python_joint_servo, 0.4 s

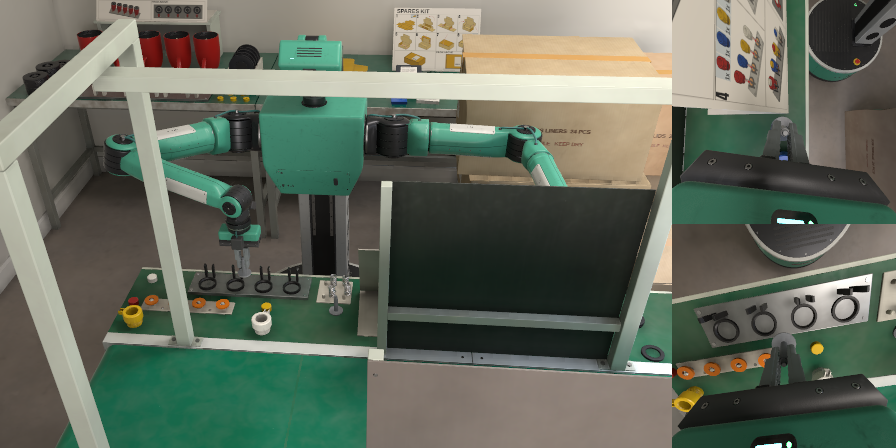R joints 104 43 -106 119 -85 79 -105, 490 -160 118, 1 0 -100, 0 100 0, 10. L joints 100 89 -101 83 -66 94 -104, 453 623 127, -5 -42 -91, -99 15 -1, 10. Torso joints 484. Base. Camera 1988 274 1293, -82 -9 -56, -10 100 -2
right.servo_j([1.812, 0.748, -1.848, 2.084, -1.486, 1.380, -1.835])
right.gripper.move(0.010)
left.servo_j([1.738, 1.559, -1.755, 1.456, -1.147, 1.646, -1.818])
left.gripper.move(0.010)
torso.move(0.484)
base.move(0.000, 0.000, 0.000)

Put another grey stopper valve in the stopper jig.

right.servo_j([1.818, 0.862, -1.863, 2.162, -1.507, 1.395, -1.869])
right.gripper.move(0.000)
left.servo_j([1.742, 1.481, -1.767, 1.715, -1.186, 1.765, -2.096])
left.gripper.move(0.000)
